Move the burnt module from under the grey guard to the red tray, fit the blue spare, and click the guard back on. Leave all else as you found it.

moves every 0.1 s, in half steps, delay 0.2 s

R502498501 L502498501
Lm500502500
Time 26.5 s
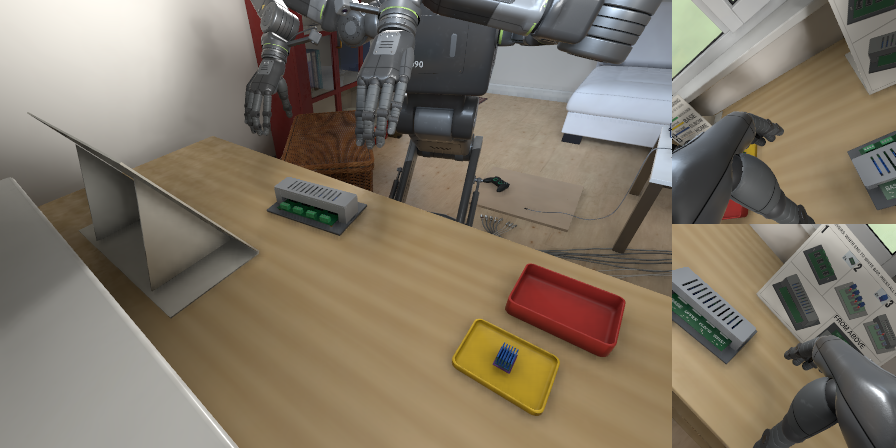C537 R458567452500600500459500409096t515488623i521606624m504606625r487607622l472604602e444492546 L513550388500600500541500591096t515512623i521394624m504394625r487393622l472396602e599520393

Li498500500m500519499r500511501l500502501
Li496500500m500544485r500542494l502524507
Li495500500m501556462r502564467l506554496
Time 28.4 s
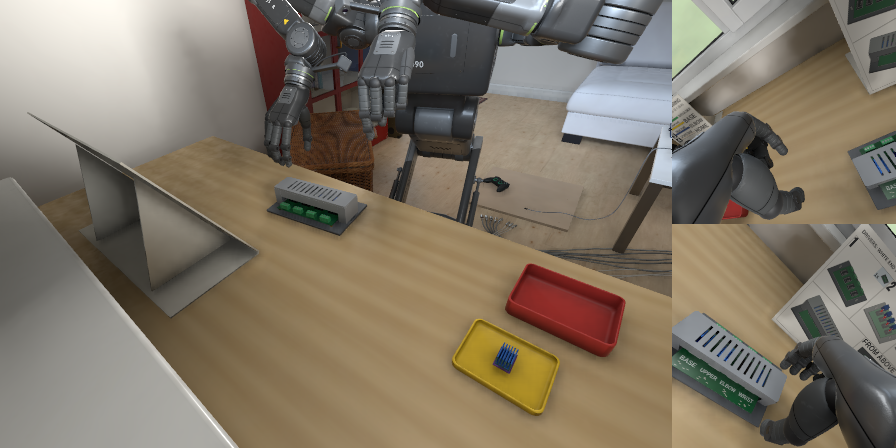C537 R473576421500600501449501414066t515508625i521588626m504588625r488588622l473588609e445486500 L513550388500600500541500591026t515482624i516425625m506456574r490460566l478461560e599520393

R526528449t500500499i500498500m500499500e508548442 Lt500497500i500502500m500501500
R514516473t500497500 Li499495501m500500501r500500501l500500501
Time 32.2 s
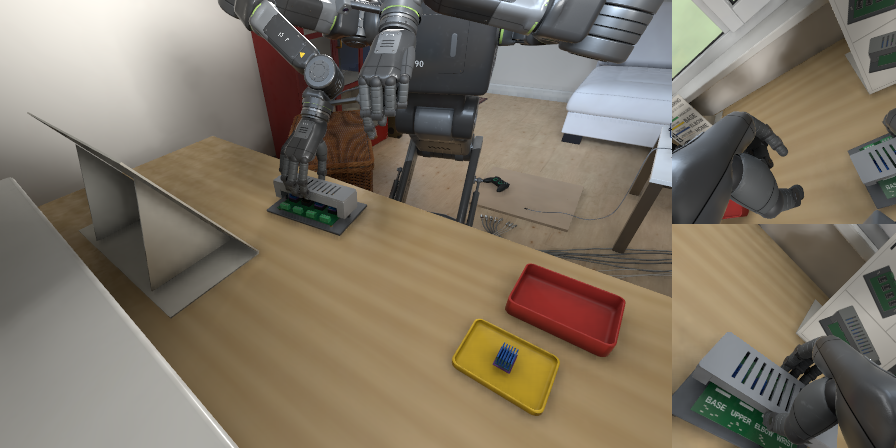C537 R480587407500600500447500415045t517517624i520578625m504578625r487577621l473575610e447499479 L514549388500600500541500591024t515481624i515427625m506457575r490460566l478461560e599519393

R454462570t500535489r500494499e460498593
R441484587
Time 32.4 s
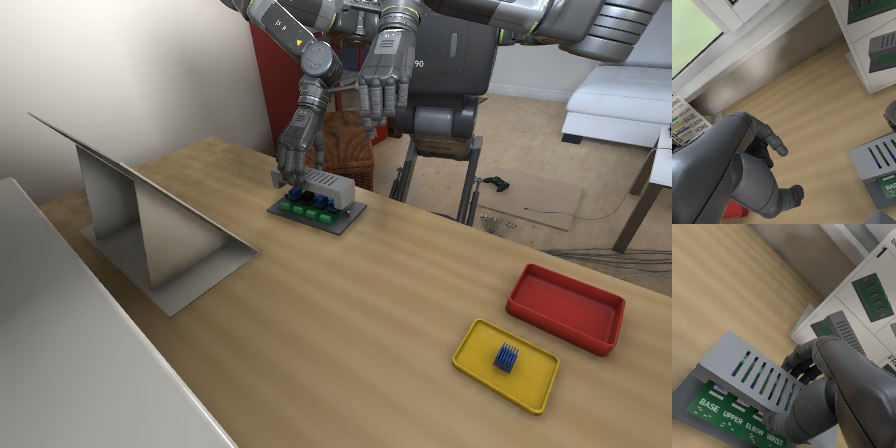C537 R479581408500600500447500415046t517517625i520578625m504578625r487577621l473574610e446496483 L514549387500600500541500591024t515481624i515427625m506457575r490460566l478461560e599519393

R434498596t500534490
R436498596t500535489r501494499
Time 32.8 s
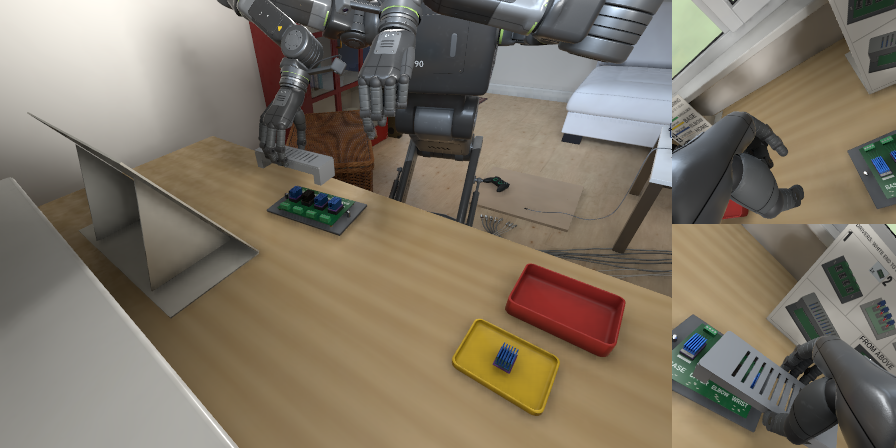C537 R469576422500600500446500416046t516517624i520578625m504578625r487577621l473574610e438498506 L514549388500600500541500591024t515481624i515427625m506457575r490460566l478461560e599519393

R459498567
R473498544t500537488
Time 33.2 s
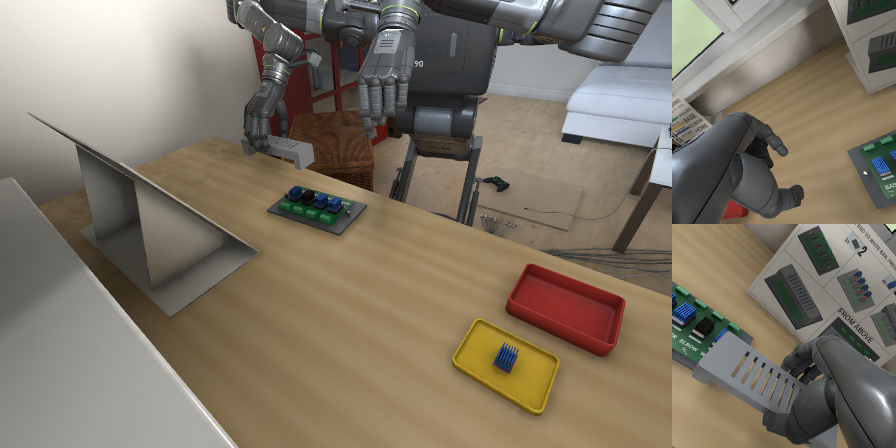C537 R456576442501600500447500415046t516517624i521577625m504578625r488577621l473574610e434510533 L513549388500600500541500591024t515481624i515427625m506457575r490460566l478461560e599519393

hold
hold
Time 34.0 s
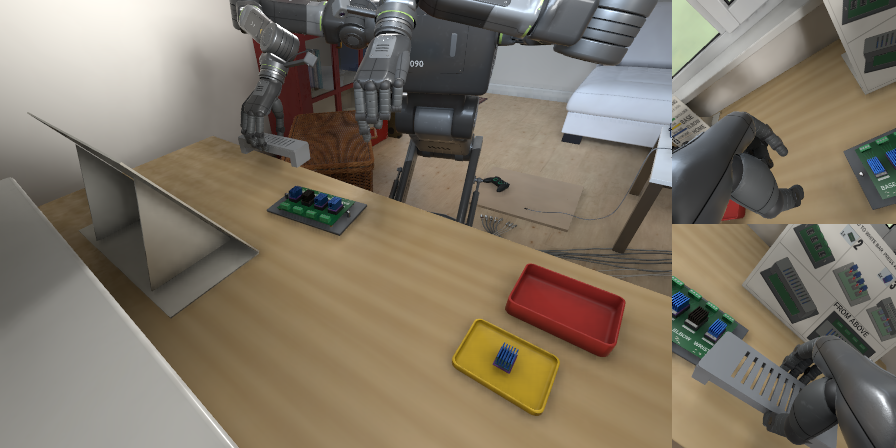C537 R454576445500600500447500416046t516517624i521577625m504578625r488577621l473575610e434513537 L511552389500600500542500591024t515481624i515427625m506457575r490460566l478461560e597521394

Rt499537488m500488497 L426570544500510500500
L425572546500510500500e432532527
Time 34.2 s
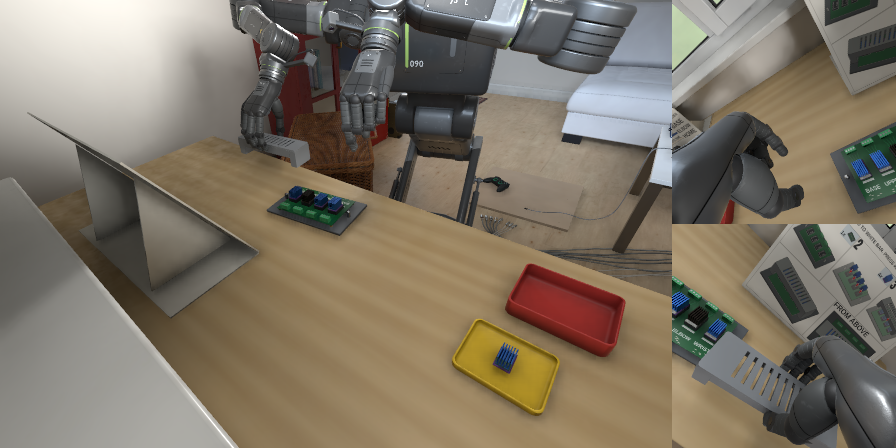C537 R454576445500600500446500416046t516517624i521577625m504578625r488577621l473575610e434513537 L504558393500600500545500589024t515481624i515427625m506457575r490460566l478461560e591524395

L427572546499510502500e433530531
L428572544499508502500
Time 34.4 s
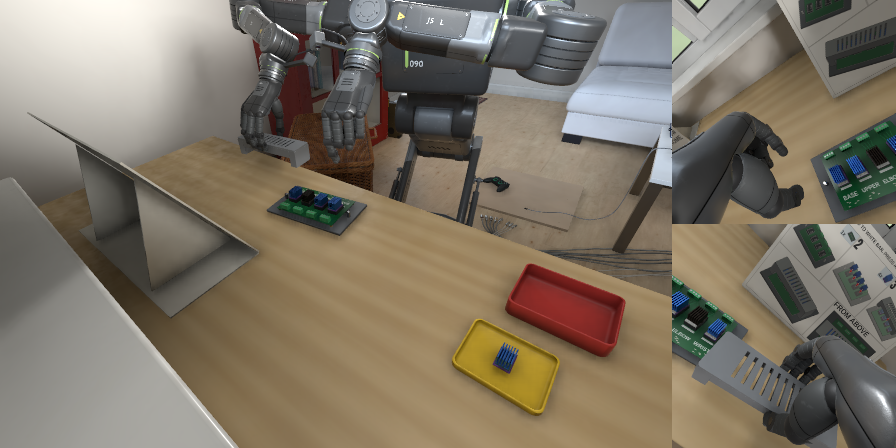C537 R454576445500600500446500416046t516517624i521577625m504578625r488577621l473575610e434513537 L496566397501600500548499588024t515481624i515427625m506457575r490460566l478461560e584528397

L435566538499506502500
L450556530
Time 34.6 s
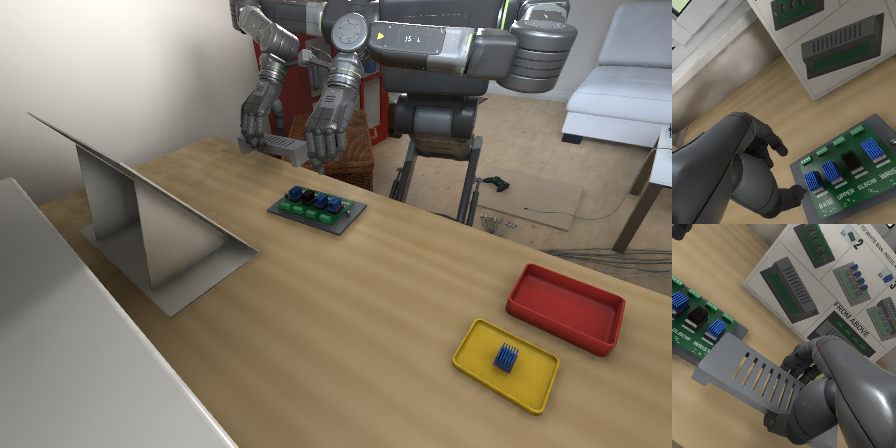C537 R454576445500600500446500416046t515517624i521577625m504578625r488578621l473575610e434513537 L488574402501600500551499586024t515481624i515427625m506457575r490460566l478461560e577531401

L469536521
L487516511
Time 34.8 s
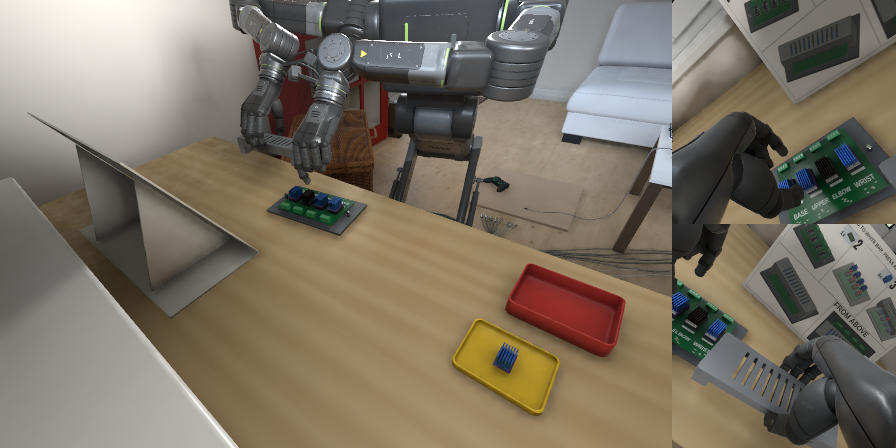C537 R454576445500600500446500416046t515517624i521577625m504578625r488578621l473575610e434513537 L481581406501600501553499585024t515481624i515427625m506457575r490460566l478461560e571535405

L497504503
hold
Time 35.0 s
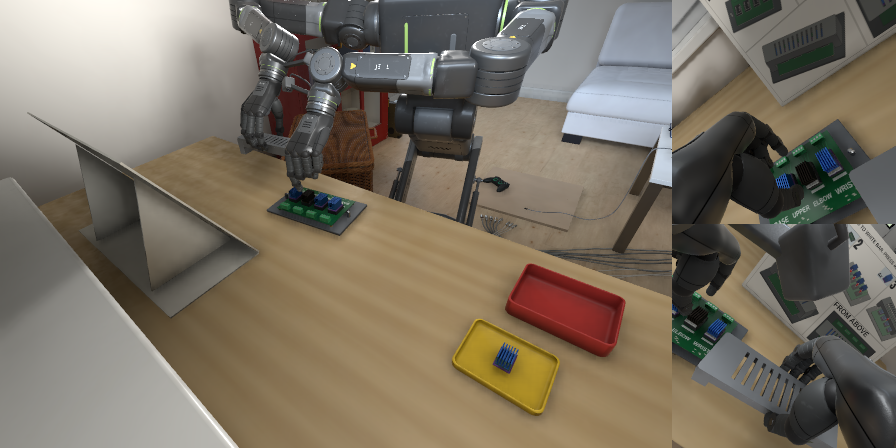C537 R454576445500600500446500416046t515517624i521577625m504578625r488578621l473575610e434513536 L477585408501600500554499584024t515481624i515427625m506457575r490460566l478461560e567537407

hold
L504508501
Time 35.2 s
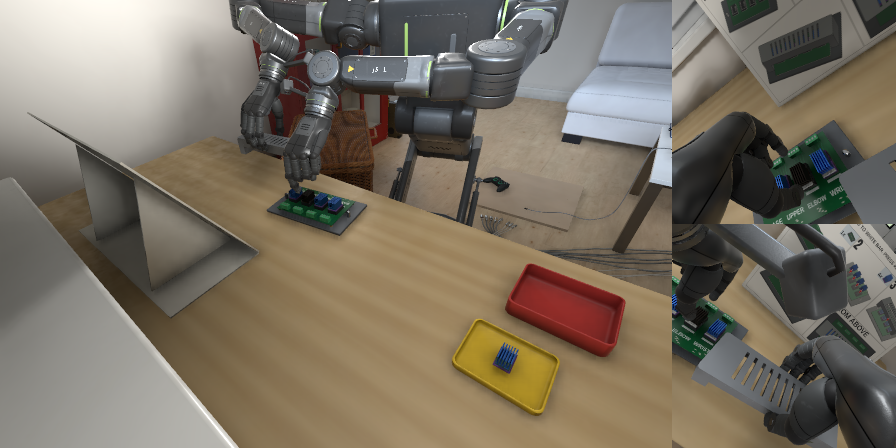C537 R454576445500600500447500416046t515517624i521577625m504578625r488578621l473575610e434513536 L476586409500600500553500585024t515481624i515427625m506457575r490460566l478461560e567538408

L504518501500498500500
L504524499
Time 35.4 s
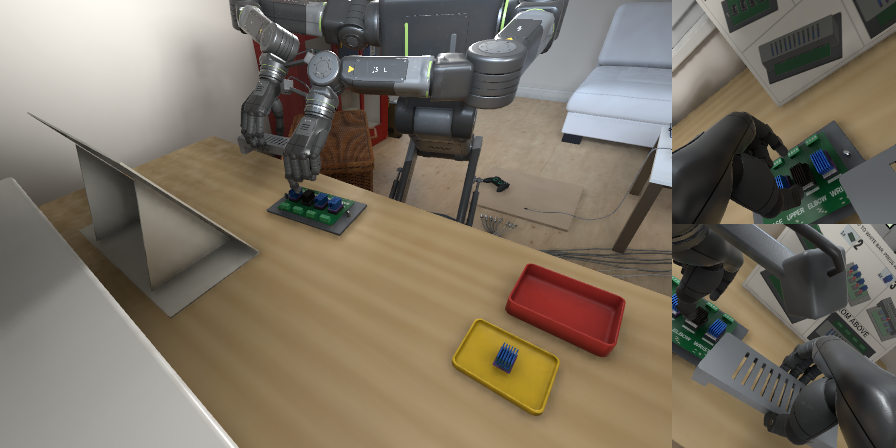C537 R454576445500600500447500415046t515517624i521577625m504578625r488578621l473575610e434513536 L476586409500600500554500584024t515481624i515427625m506457575r490460566l478461560e567538408

L504522501t500497500i500503500
L504520501t500491500i500508500
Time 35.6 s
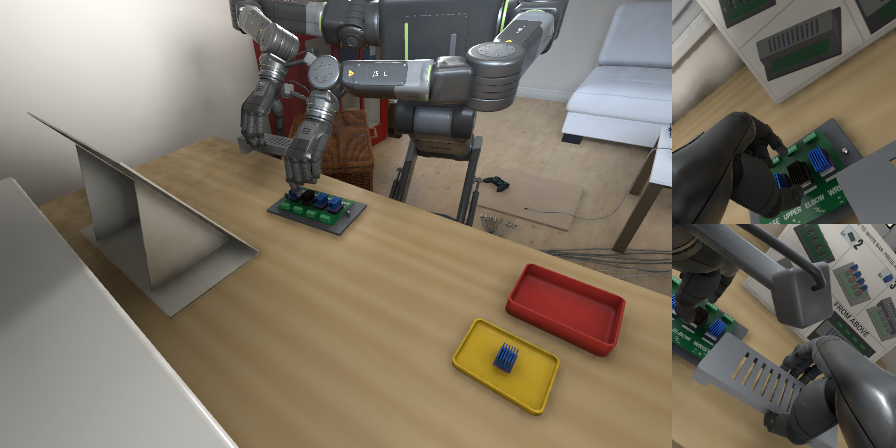C537 R454576445500600500447500416046t515517624i521577625m504578625r488578621l473575610e434513536 L476589409500600500553500585024t515481624i515427625m506457575r490460566l478461560e567539408

L502518501t499488500i500512500
Lt499488500i500511500
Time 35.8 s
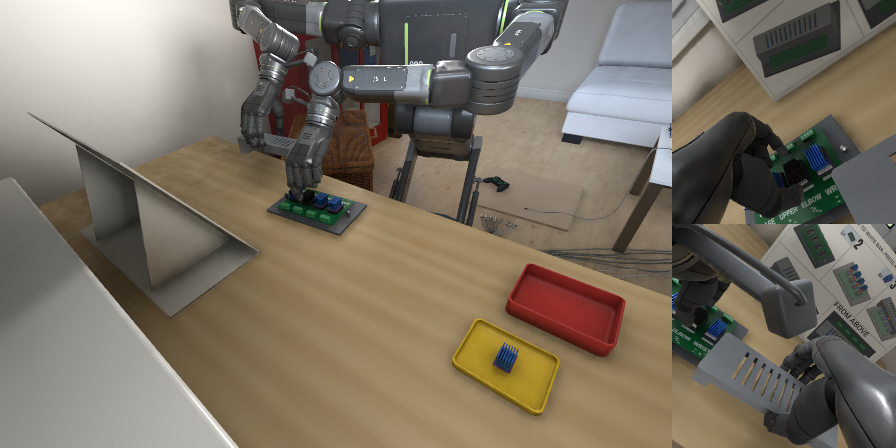C537 R454576445500600500447500416046t515517624i521577625m504578625r488578621l473575610e434513536 L476592409500600500553500585022t516479624i515428625m506457575r490460566l478461560e567541408

L502502501t500496499i500504499m500500499r500500499l500500499
Lt502489496i502510496m500500497r500500497l501500498
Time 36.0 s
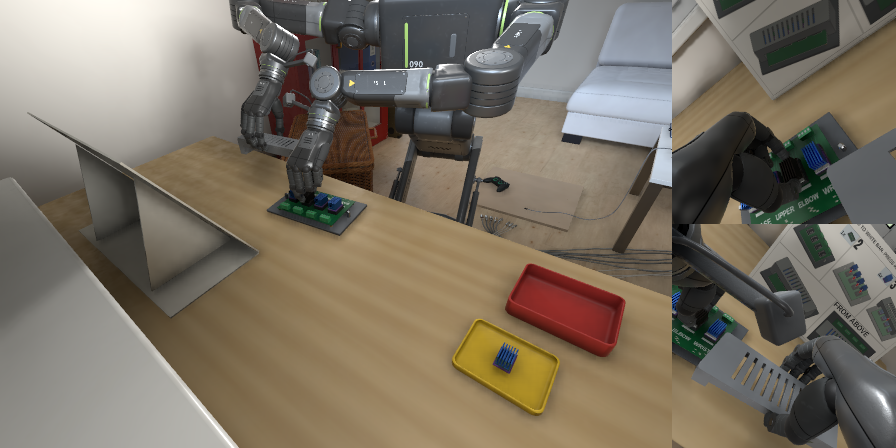C537 R454576445500600500446500416046t515517624i521577625m504578625r488578621l473575610e434513536 L476593409500600500553500585012t515473625i515435626m506457575r490460566l478461560e567542408

Lt502481493i503518493l501500497
Lt502480493i503519493m500500497r500500497
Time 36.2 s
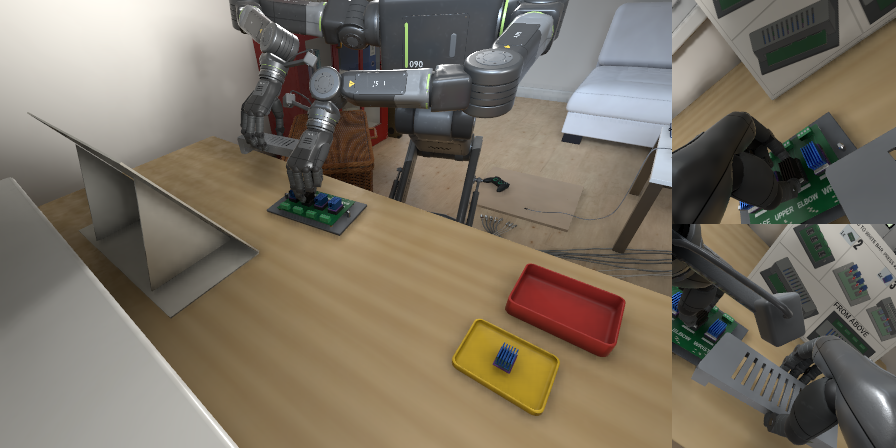C537 R454576445500600500446500416046t515517624i521577625m504578625r488578621l473575610e434513537 L476593409500600500553500585012t515472625i515435626m506456574r490460566l478461559e567542409

L502496501t502479493i503519493m500500497r500500497l501500497
L502492501m500500497r500500497
L502488501t502480494m500500497r500500497l501500498
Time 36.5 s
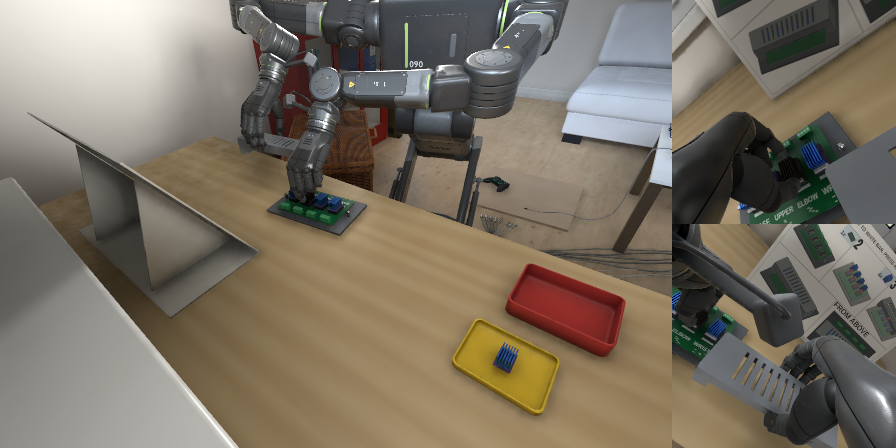C537 R454576445500600500446500416046t515517624i521577625m504578625r488578621l473575610e434513536 L476594409500600500553500585010t515471624i515436625m506456572r490460563l479461557e567542409

L502482501m500500497r500500497l500500498e496484499
L502468501
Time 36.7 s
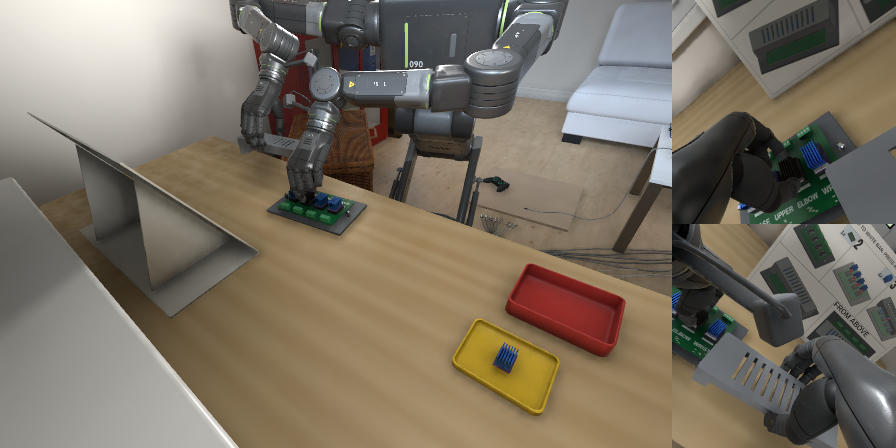C537 R454576445500600500447500416046t515517624i521577625m504578625r488578621l473575610e434513536 L477594409500600500553499585010t515471624i516436625m506456570r490460561l479461556e567542409

L502452501m500500497r500499497l500500498
L509444498
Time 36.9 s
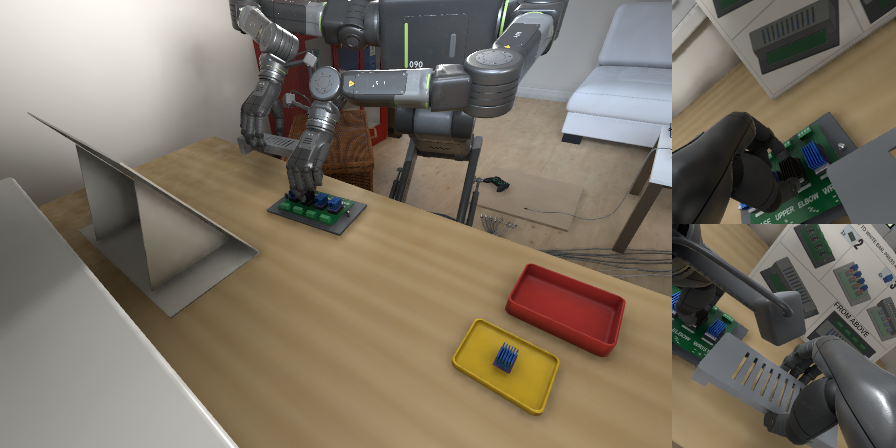C537 R453576445500600500446500416046t515517624i521577625m504578625r488578621l473575610e434513537 L477593409501600500553499585010t515471624i516436625m507456568r490460560l479461554e567541408

L517438490m500500497l500499498
L536446475
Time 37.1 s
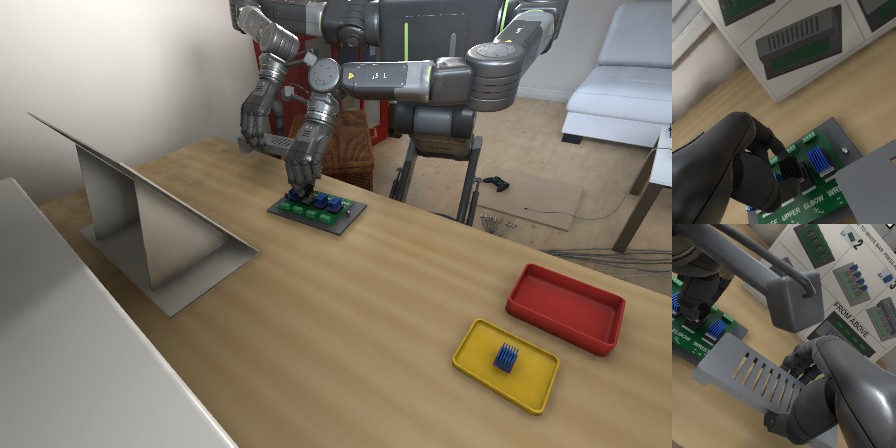C537 R454576445500600500447500416046t515517624i521577625m504578625r488578621l473575610e434513537 L476588408500600500553500585010t515471624i516436625m507456566r490460559l479461553e567538408

L560462456500502500500m500499498r500499499l500499499
L579484441500504500500e579490455
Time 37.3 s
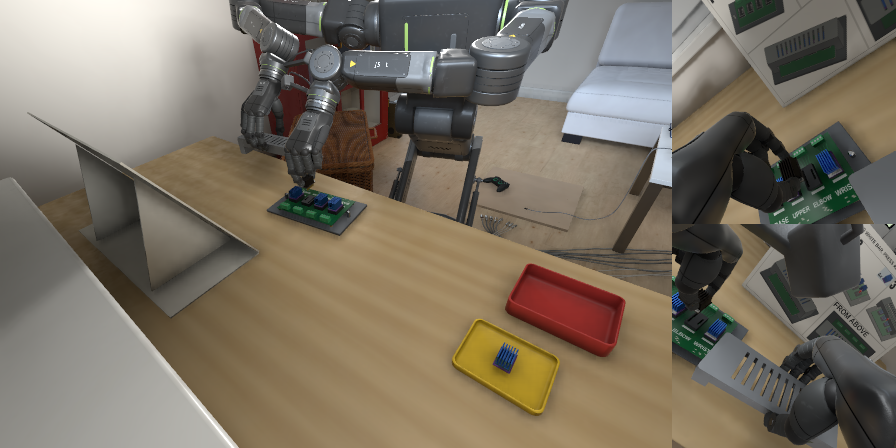C537 R454576445500600500447500416046t515517624i521577625m504578625r488578621l473575610e434513537 L478582408500600500553500585010t515471624i516436625m507456565r490459557l479461552e568536407

L587496433500506500500
L587502433r499498499l500499500
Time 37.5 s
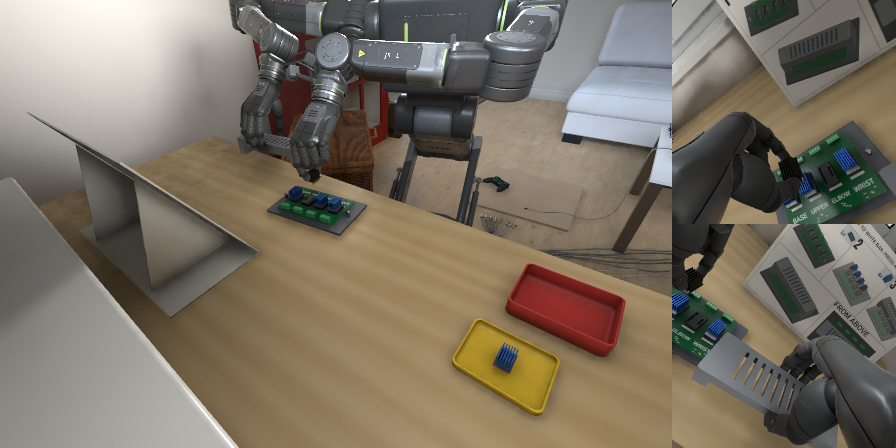C537 R454576445500600500447500416046t515517624i521577625m504578625r488578621l473575610e434513536 L483578404500600500553500585010t515471624i516436625m507456563r490459557l478460552e574534403

L587504435500504500500
L587504435500504500500e592502476
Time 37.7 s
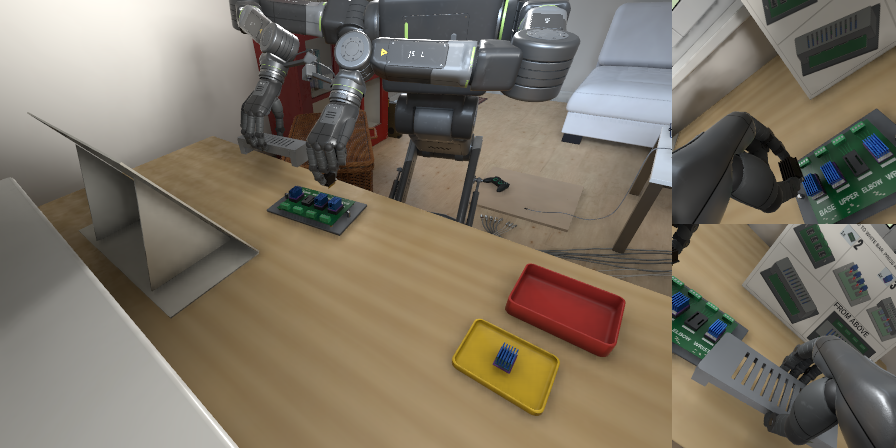C537 R454576445500600500447500415046t515517624i521577625m504578625r488578621l473575610e434513536 L492578396500600500555500584010t515471624i516436625m507455563r490458556l478460551e584534398

R501496502 L587504435500504500500e592498482
L587502433500504500500
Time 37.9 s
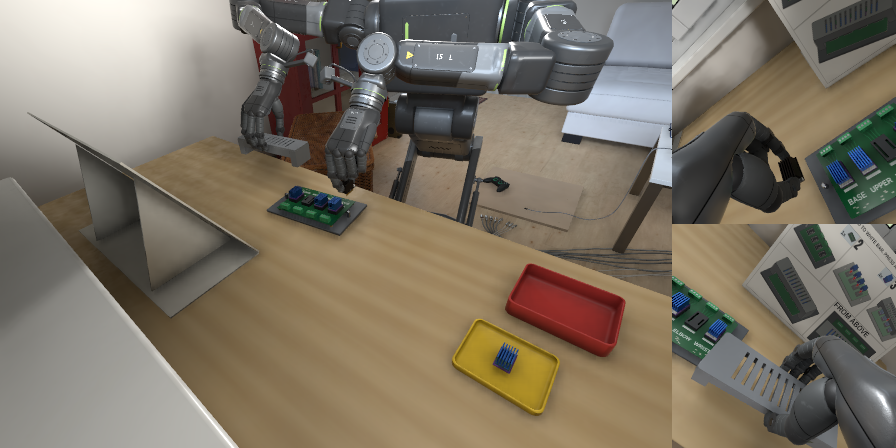C537 R454576445500600500447500416046t515517624i521577625m504578625r488578621l473575610e434513537 L501578389500600500556500583010t515471624i516436625m507455563r490457556l478459551e593535395

Rt501537488l499499500 L589504433
L589504433500504500500
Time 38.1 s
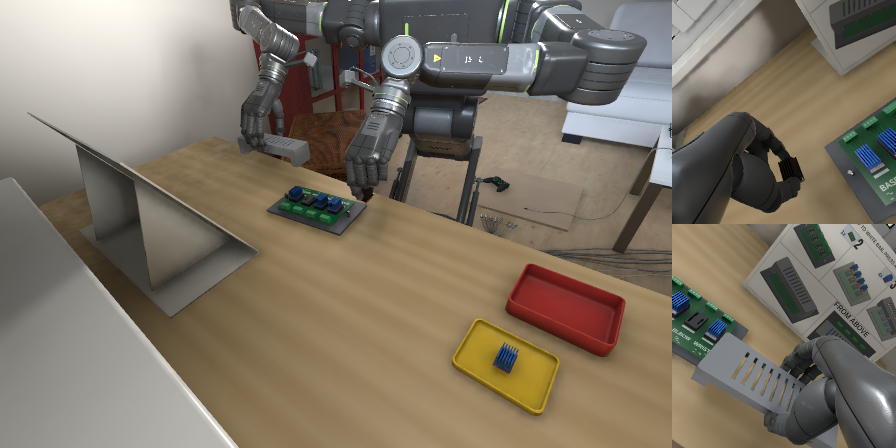C537 R454576445500600500446500416046t515517624i521577625m504578625r488578621l473575610e434513537 L510579382500600500557500582010t515471624i516436625m507455563r490457556l478459551e603534393

L587502433500504500500e584498503
L587504433500504500500e581496508
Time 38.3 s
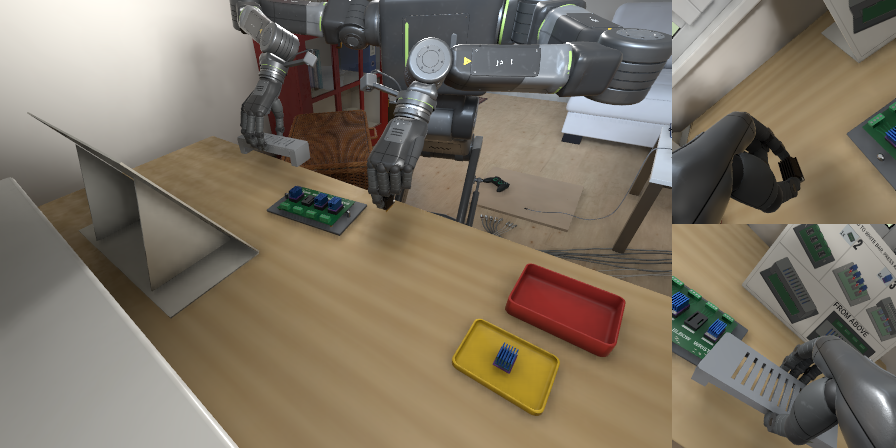C537 R454576445500600500447500415046t515517624i521577625m504578625r488578621l473574610e434513537 L519580375500600500558500581010t515471624i516436625m507455563r490457556l478459551e613535392

L590504431500504500500e576498511
L587504433500504500500e570500515
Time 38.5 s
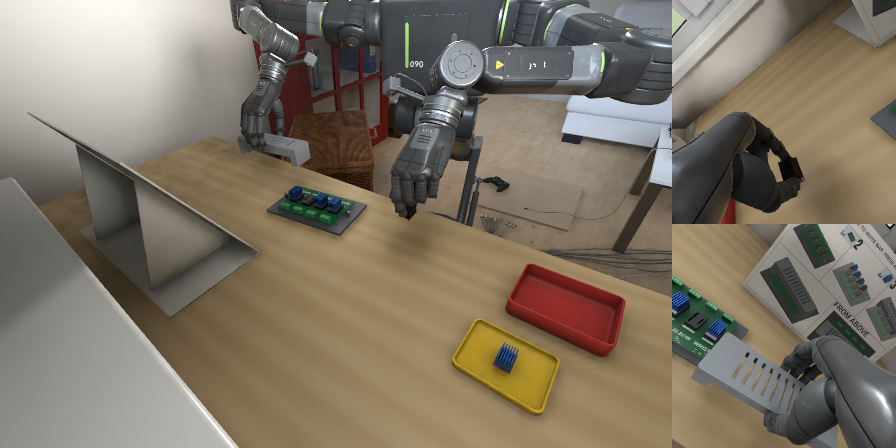C537 R454576445500600500447500415046t515517624i521577625m504578625r488578621l472574610e434514537 L525580370500600500559500581010t515471624i516436625m507455563r490457556l478459551e622535392

L589508433e564502516
L587508435500502500500e557500518
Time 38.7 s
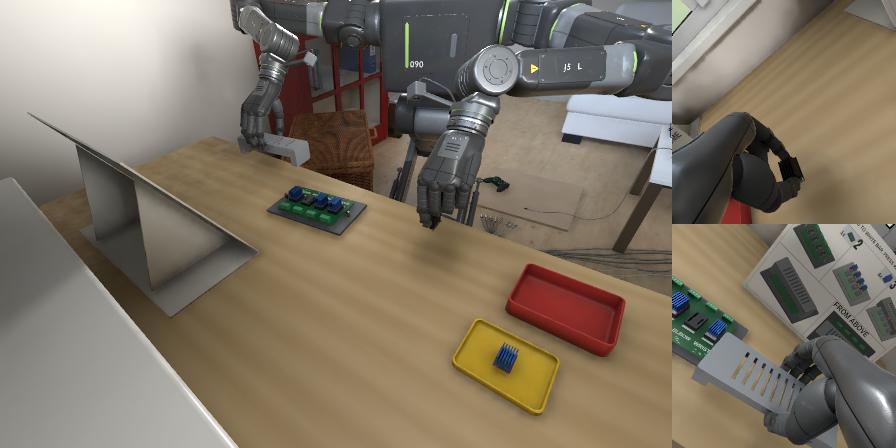C537 R454576445500600500447500415046t515517624i521577625m504578625r488578621l472574610e434514537 L537581361500600500561500579010t515471624i516436625m507455563r490457556l478459551e630535393

L589514433e555504519
L585514434e545504517
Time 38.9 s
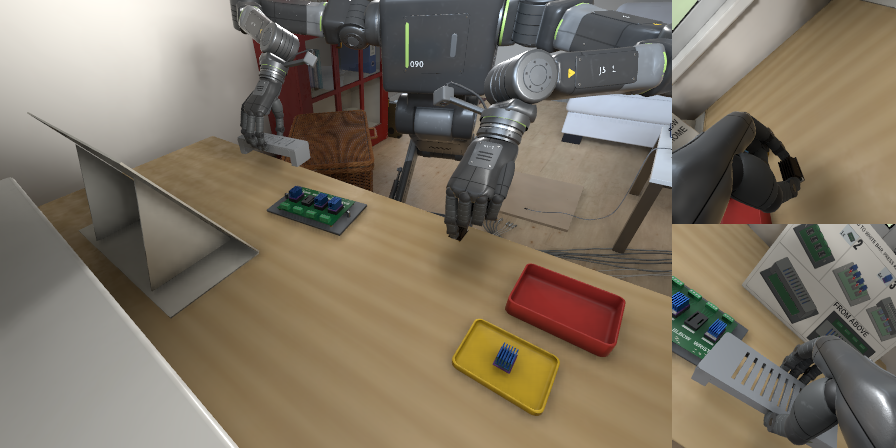C537 R454576445500600500447500416046t515517624i521577625m504578625r488578621l472574610e434514537 L546581354500600500562500579010t515471624i516436625m507455563r490457556l478459551e637535395

L581520439e536506514
L568516450
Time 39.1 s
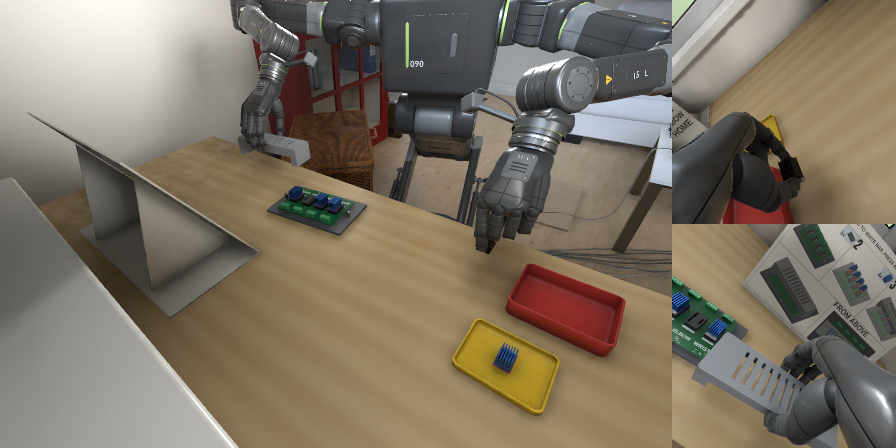C537 R454576445500600500447500416046t515517624i521577625m504578625r488578621l472574610e434513537 L555583347500600500562500578010t515471624i516436625m507455563r490457556l478459551e643535397

L550510462
L529506479
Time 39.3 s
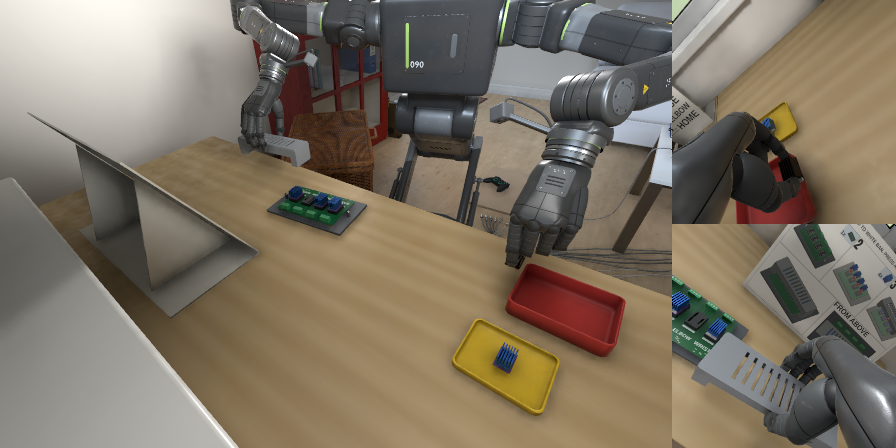C537 R454576445500600500447500416046t515517624i521577625m504578625r488578621l472574610e434514537 L563585340500600500562500578010t515471624i516436625m507455563r490457556l478459551e647536398

Rt501538488l501500500 L513502491
Lt503480493
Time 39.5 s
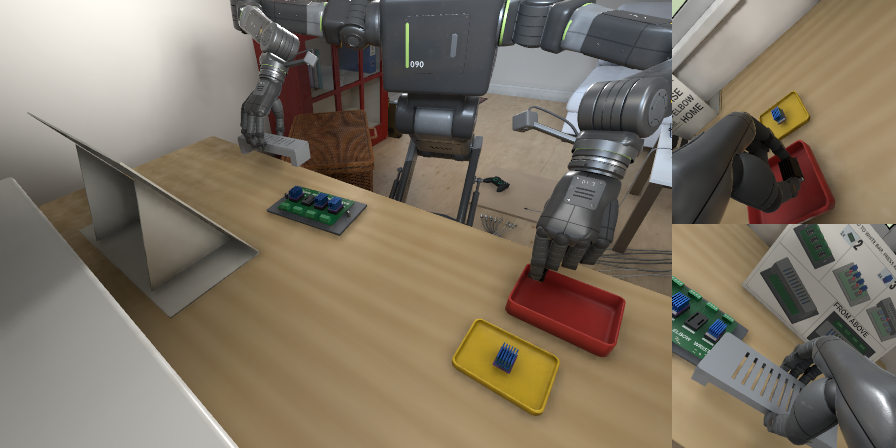C537 R454576445500600500447500416046t515517624i521577625m504578625r488578621l472574610e434514537 L569587336500600500562500579010t515471624i516436625m507455563r490457556l478459551e649536399

hold
hold
